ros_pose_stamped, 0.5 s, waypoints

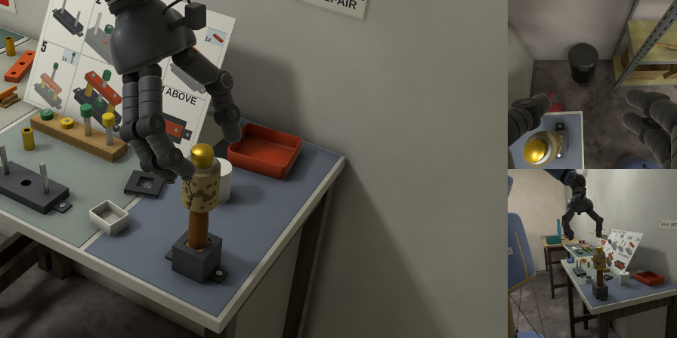R 664 -177 304, 26 -53 -81, -87 -50 4, 86, tips 0 -61 177, 15 48 178, -15 48 178. Base. Camera 416 -749 756, 39 69 -61, 90 -43 9
pose: {position: {x: 0.6640, y: -0.1767, z: 0.3040}, orientation: {x: 0.826, y: -0.472, z: 0.256, w: 0.173}}
gripper: {position: 0.0861}
thumb: {thumb_x: 0.0000, thumb_y: -0.0607, thumb_z: 0.1767}
index: {index_x: 0.0152, index_y: 0.0480, index_z: 0.1780}
middle: {middle_x: -0.0152, middle_y: 0.0480, middle_z: 0.1780}
base: {forward: 0.0000, left: 0.0000, turn_left: 0.000}

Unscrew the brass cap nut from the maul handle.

pose: {position: {x: 0.6873, y: -0.1256, z: 0.3028}, orientation: {x: 0.824, y: -0.551, z: 0.111, w: 0.074}}
gripper: {position: 0.0524}
thumb: {thumb_x: 0.0000, thumb_y: -0.0398, thumb_z: 0.1767}
index: {index_x: 0.0152, index_y: 0.0324, index_z: 0.1781}
middle: {middle_x: -0.0152, middle_y: 0.0324, middle_z: 0.1781}
